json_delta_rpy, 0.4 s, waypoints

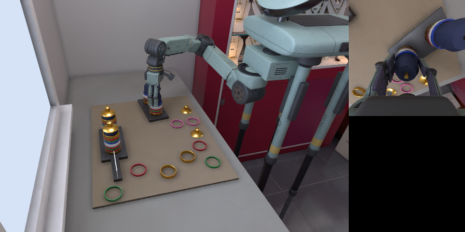R 625 -123 102, 0 0 -100, -49 -87 0, 58. Base. Camera 811 860 691, -23 -79 -56, -97 25 4

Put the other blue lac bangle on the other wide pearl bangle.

{"arm": {"position": {"x": 0.0, "y": 0.0, "z": -5.9}, "rotation": {"roll": 0.0, "pitch": -0.2, "yaw": 0.0}, "grip": 0.58}, "base": {"forward": -1.0, "left": 0.6, "turn_left": 0.0}}
